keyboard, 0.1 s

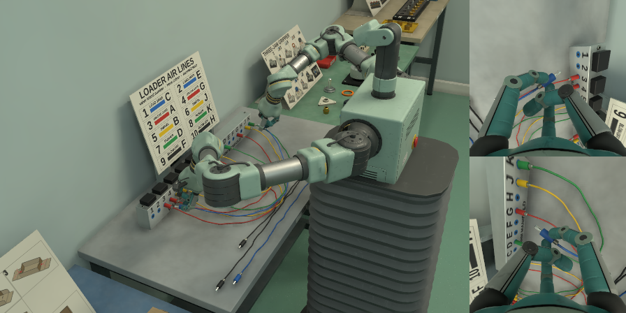R 57 1040 1840, -26 92 30, 61 40 -68, 19, tips 0 29 102, 12 4 144, -11 3 144. L -216 1039 1350, -40 92 3, -91 -40 11, 18, tips 0 -27 99, 9 -2 142, -14 -4 146. Base. Camera 1160, -3 54 84, 100 5 0

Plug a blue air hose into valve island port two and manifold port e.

R> a18 f12 s4 q4 x15 L> a10 f13 w9 e3 x15
